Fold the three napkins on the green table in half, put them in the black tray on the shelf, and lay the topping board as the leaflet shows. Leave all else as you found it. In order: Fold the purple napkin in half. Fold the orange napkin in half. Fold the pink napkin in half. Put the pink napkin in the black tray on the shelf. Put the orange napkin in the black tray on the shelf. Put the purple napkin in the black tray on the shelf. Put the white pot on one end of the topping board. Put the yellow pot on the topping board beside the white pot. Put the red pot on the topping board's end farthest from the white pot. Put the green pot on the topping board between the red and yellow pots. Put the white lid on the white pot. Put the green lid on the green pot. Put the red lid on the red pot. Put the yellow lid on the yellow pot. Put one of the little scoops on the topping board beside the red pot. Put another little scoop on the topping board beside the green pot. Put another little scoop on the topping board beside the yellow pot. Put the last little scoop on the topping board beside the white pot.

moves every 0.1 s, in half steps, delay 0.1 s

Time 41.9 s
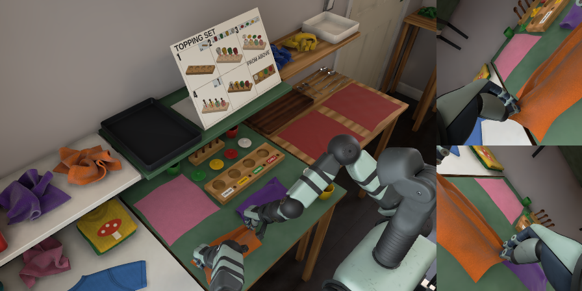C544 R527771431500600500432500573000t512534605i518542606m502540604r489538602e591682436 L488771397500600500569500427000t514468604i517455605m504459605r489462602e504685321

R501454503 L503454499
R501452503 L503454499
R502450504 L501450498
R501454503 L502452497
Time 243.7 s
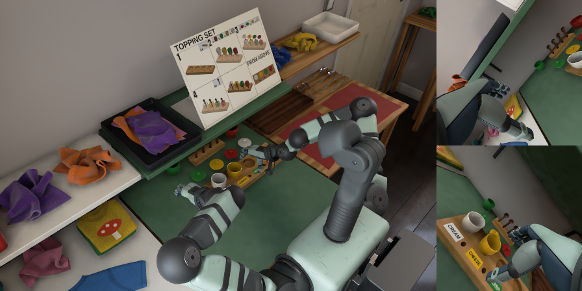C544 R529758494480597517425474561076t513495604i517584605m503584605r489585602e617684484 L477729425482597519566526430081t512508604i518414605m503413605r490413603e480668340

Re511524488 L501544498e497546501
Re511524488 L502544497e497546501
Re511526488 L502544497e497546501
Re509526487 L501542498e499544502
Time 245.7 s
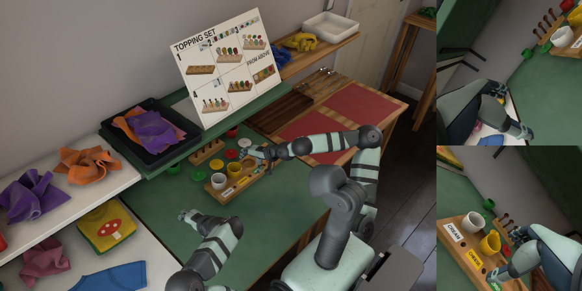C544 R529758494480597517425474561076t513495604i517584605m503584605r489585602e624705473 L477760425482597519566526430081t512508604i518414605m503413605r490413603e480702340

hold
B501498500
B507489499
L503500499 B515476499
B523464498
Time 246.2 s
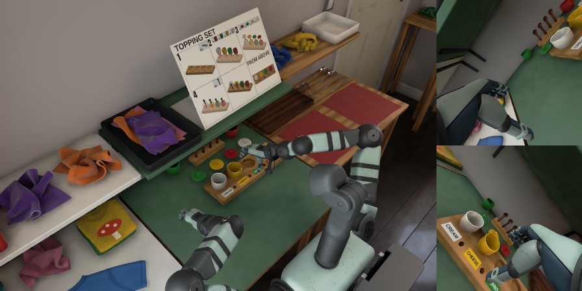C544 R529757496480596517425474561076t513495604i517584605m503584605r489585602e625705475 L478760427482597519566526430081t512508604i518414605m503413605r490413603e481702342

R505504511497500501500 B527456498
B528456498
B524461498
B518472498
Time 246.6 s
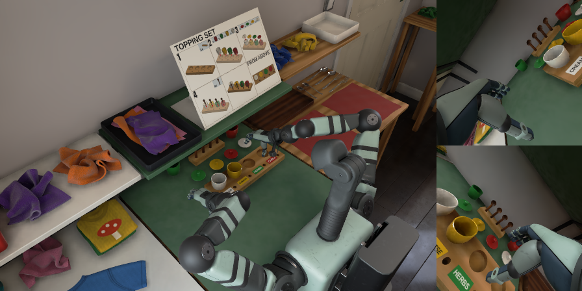C544 R536758520480597516425474562076t513495604i517584605m503584605r489585602e630705495 L484761450482597518566526429081t512508604i518414605m503413605r490413603e486702362

B509486499
hold
hold
hold
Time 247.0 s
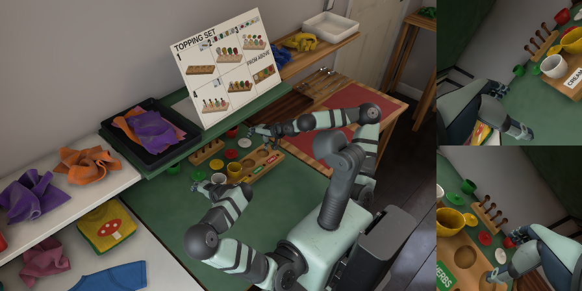C544 R538757525480597516425474561076t513495604i517584605m503584605r489585602e633705503 L486761456482597519566526429081t512508604i518414605m503413605r490413603e488702371

hold
hold
hold
hold
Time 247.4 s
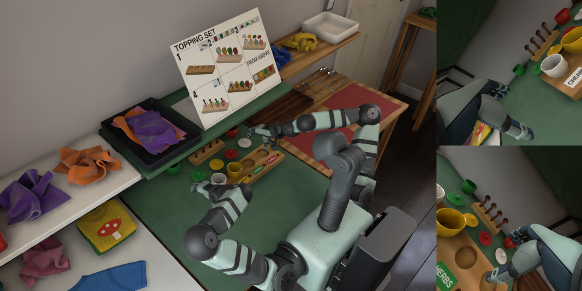C544 R538758525480597516426474562076t513495604i517584605m503584605r489585602e633705503 L486761456482597519566526429081t512508604i518414605m503413605r490413603e488702371

R497516515505502503500
R495534535507504507500
R493540546506506509500
R489538548507506507500
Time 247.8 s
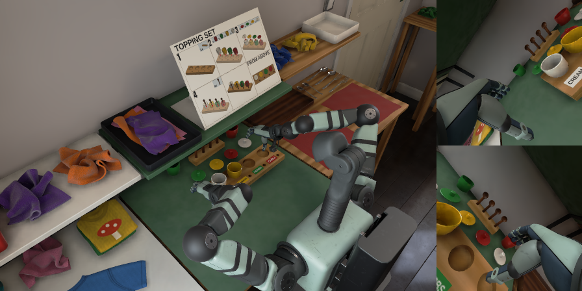C544 R537762530477595520428470562076t513495604i517584605m503584605r489585602e633707505 L486761456482597519566526429081t512508604i518414605m503413605r490413603e488702371

R485532546505504506500
R485528546504504505500
R483524549502506504500
R481520548503506502500
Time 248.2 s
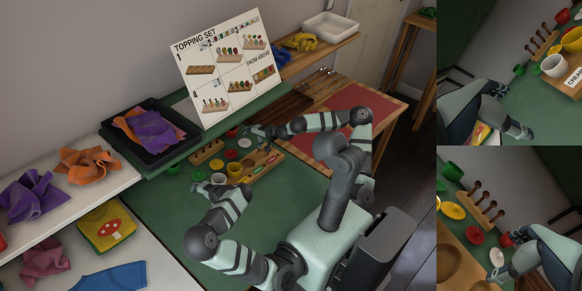C544 R533769541474594523431465564076t513495604i517584605m503584605r489585602e630713509 L486761456482597519566526429081t512508604i518414605m503413605r490413603e488702371

R476516549502506501500
R474514552500506500500
R469512556498506499500
R467508558499504497500
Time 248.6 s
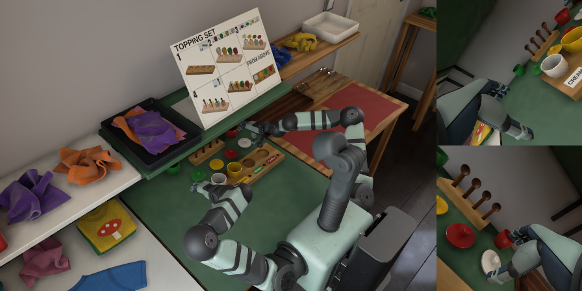C544 R528773552475594525434465567076t513495604i517584605m503584605r489585602e623715512 L486761456482597519566526429081t512508604i518414605m503413605r490413603e488702371

R468506553499504497500
R470504547497504498500e451518508
R470500540497502498500
R471498538497500498500
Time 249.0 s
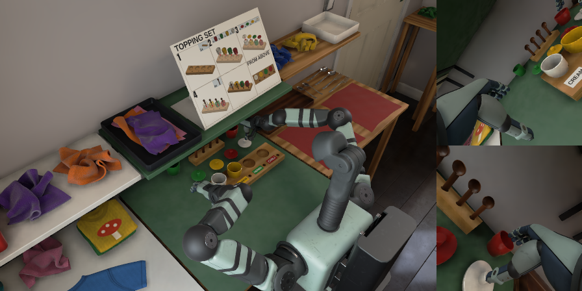C544 R520774564478595523435468569076t513495604i517584605m503584605r489585602e613717513 L486761456482597519566526429081t512508604i518414605m503413605r490413603e488702371

R472496534497500498500
R476498532498500496500
R478498528496500495500
R481498524495500497500
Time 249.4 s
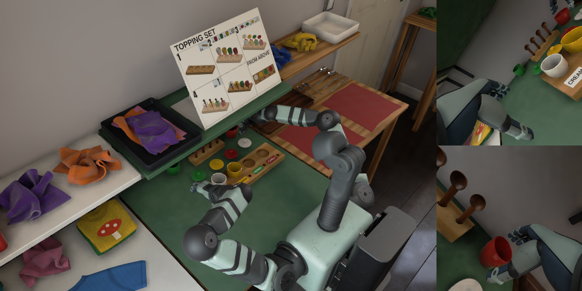C544 R514774571481596521434472570076t513495604i517584605m503584605r489585602e603720513 L486761456482597519566526429081t512508604i518414605m503413605r490413603e488702371

R488498514
R496498502
hold
hold
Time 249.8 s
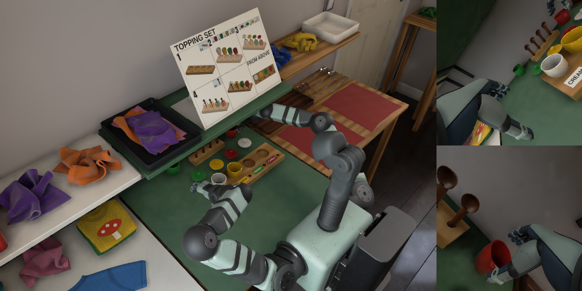C544 R512774574482597519434474570076t513495604i517584605m503584605r489585602e597722512 L486761456482597519566526429081t512508604i518414605m503413605r490413603e488702371

hold
hold
R502508501
R502518501
R502522501
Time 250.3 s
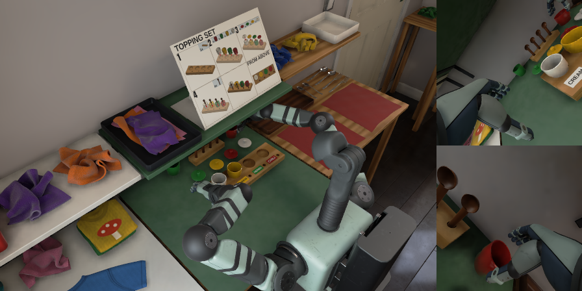C544 R512775574482596519434474570076t513495604i517584605m503584605r489585602e597722512 L486761456482597519566526429081t512508604i518414605m503413605r490413603e488702371

R500522500
R500522500
R500520500
R500512500
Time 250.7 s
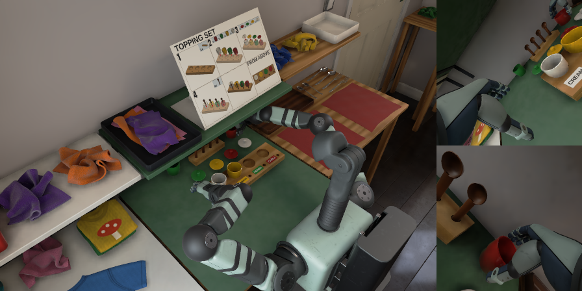C544 R512780574482596519434474570076t513495604i517584605m503584605r489585602e597724513 L486761456482597519566526429081t512508604i518414605m503413605r490413603e488702371

hold
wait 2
Rt500505500i500496500m500497500r501497500
Rt500509500i500492500m500493500r501493500
Rt500511500i500490500m500490500r500490500
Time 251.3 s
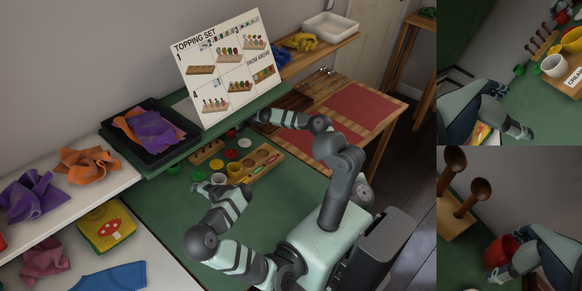C544 R512782574482596519434474570074t513496604i517583605m503583605r489584602e596725513 L486761456482597519566526429081t512508604i518414605m503413605r490413603e488702371

Rt500506500i500489500m500489500r500489500
Rt500500501i500499500m500495500r500495500
Rt500507501i500498501m500501500r500495500
Rt500518500i500495501m500500499
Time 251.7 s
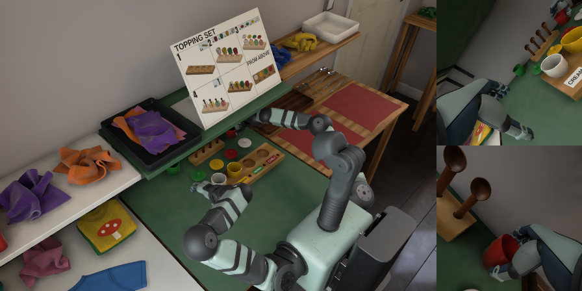C544 R511781575482596519434474570060t513501604i517574605m503574606r490572602e596725513 L486761456482597519566526429081t512508604i518414605m503413605r490413603e488702371

Rt501525498i500489500m500497500r500498500
Ri500487499m500494499
Rr500497500
hold
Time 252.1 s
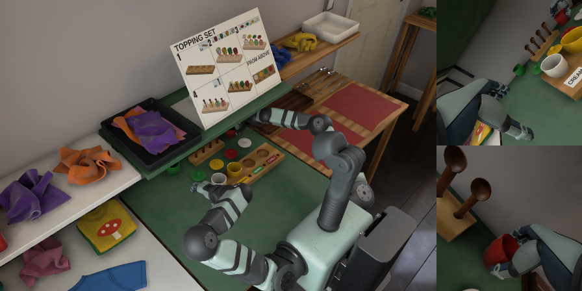C544 R512781574482597519434474570058t513505605i518575605m503576605r489571602e596725513 L486761456482597519566526429081t512508604i518414605m503413605r490413603e488702371

Ri499488500
Rt501522497m500494500r500497500
R501494498
R504482498
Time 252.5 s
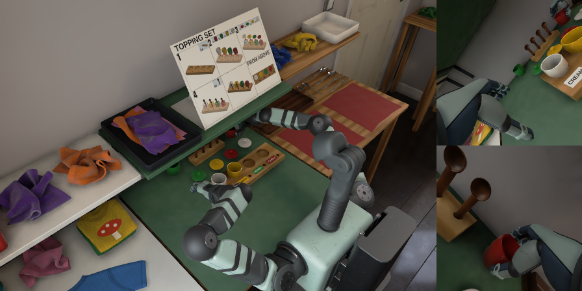C544 R512781574482597519434474570057t513505605i518575605m503575605r489570602e596725513 L486761456482597519566526429081t512508604i518414605m503413605r490413603e488702371

R506472495502500501500
R508472491503500502500
R513472485503500502500
R520474478503500502500
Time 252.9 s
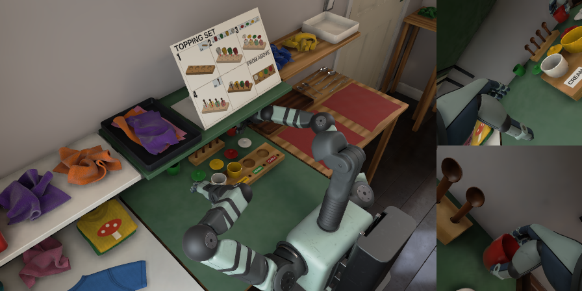C544 R513777574481596520434472570057t513505605i518575605m503575605r489570602e598723513 L486761456482597519566526429081t512508604i518414605m503413605r490413603e488702371

R527478468503500502500
R537482460502500504500e554484503
R542486454e557488503
R544490450
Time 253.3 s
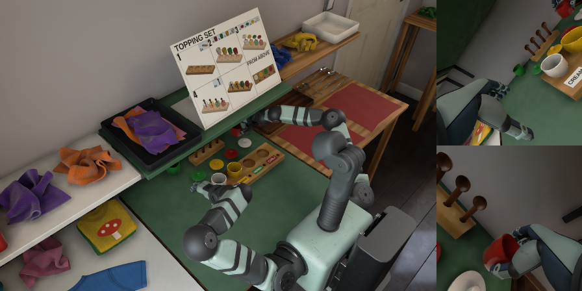C544 R519773567479595522435470570057t513505604i518575605m503575605r489570602e607718513 L486761456482597519566526429081t512508604i518414605m503413605r490413603e488702371

R542494446
R545496441
R545496441499500497500
R543498445
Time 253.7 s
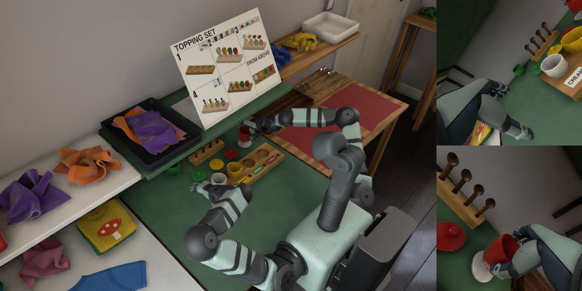C544 R529772555479595522435469569057t513505604i517575605m503575605r489570602e619715512 L486761456482597519566526429081t512508604i518414605m503413605r490413603e488702371

R540498450498500499500
R537498457497500498500
R536498462t500521498r501498500
R534500465
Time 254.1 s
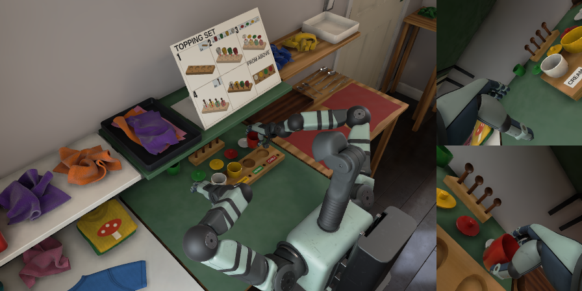C544 R537772545480596521435471570057t513505604i517575605m503575605r489570602e628713510 L486761456482597519566526429081t512508604i518414605m503413605r490413603e488702371

R531500466498500499500e526504498
R528500466497500498500
R526500469
R524500473
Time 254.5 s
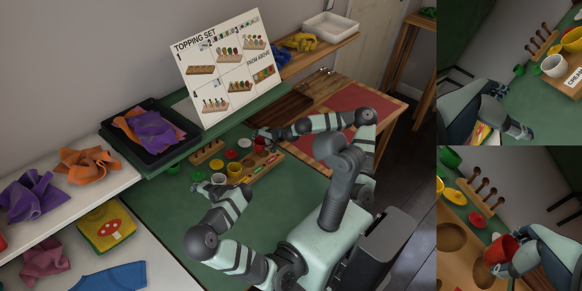C544 R544772538481596520434473570057t513505605i518575605m503575605r490570602e634713509 L486761456482597519566526429081t512508604i518414605m503413605r490413603e488702371

R519502479498500499500
hold
hold
hold
